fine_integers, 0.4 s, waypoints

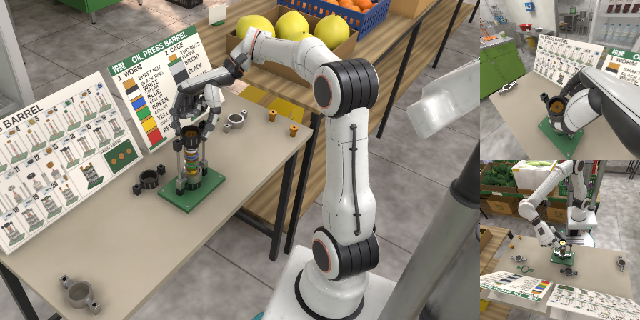R 540 -175 213, -13 58 -80, 98 20 -1, 31, tips 21 30 176, 22 102 178, 9 64 89, -14 61 80, -31 59 72. Base. Camera 73 635 959, 27 -69 -67, -91 -41 6
53969,-17498,21278,-16461,-20006,-5312,3140,2119,2996,17641,2173,10159,17795,934,6372,8930,-1412,6050,7962,-3099,5924,7248,0,0,0

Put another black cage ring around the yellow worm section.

53921,-17611,15315,-16469,-20012,-5314,1538,2504,5780,16948,2447,7369,17086,937,6375,8922,-1432,6087,7918,-3040,5920,7250,1,9,0
